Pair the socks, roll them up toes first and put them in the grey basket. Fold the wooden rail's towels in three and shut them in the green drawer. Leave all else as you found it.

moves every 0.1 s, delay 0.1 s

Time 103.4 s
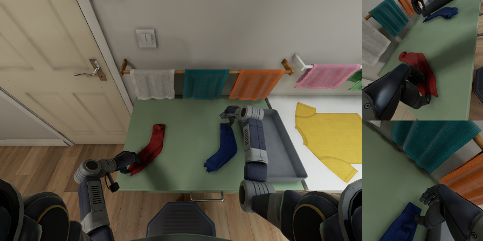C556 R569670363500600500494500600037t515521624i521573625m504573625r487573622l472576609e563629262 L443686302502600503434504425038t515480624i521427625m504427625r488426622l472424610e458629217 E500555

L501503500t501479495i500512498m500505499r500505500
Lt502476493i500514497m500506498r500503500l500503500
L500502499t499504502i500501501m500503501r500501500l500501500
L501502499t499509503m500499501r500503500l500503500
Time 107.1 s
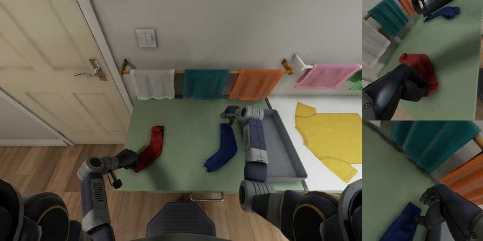C556 R569670363500600500494500600037t515521624i521573625m504573625r487573622l472576609e563629261 L445685304501600501434502425000t515459623i522449626m504459622r487453622l472451609e458630218 E500555

L502491500495500505500
L502487502494500506500
L503487503492500506500
L504489504491500507500
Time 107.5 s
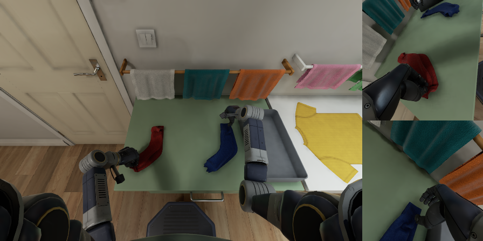C556 R569670363500600500494500600037t515521624i521573625m504573625r487573622l472576609e563629261 L446681305494600493434491425000t515458623i523448626m504458622r487453622l472451609e457630219 E500555

L505491504491500508500
L505492505491500509500
L506493505490500509500
L506495505490500509500
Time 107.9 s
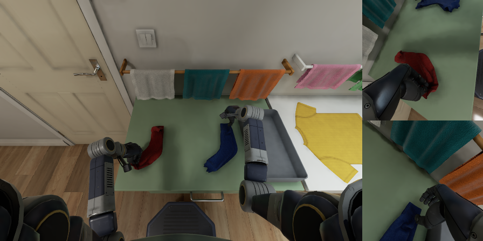C556 R569670363500600500494500600037t515521624i521573625m504573625r487573622l472576609e563629261 L448677307480595477437470429000t515457623i523448626m504458622r487453622l472451609e454632228 E500555

L505497506490500509500
L506498506490500509500
L506500506491500509500m501504498
L506501506491500509500
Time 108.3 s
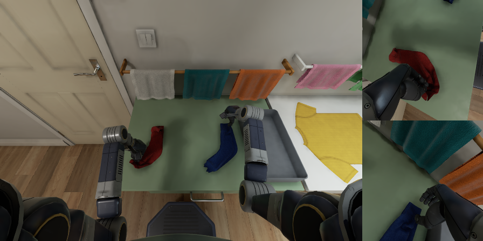C556 R569670363500600500494500600037t515521624i521573625m504573625r487573622l472576609e563629261 L450676309469588465442453434000t514455622i523448626m504457622r487453622l472451609e452632236 E500555

L507501506490500508500
L507502506490500508500
L507502506491501509500
L506502507491500509500
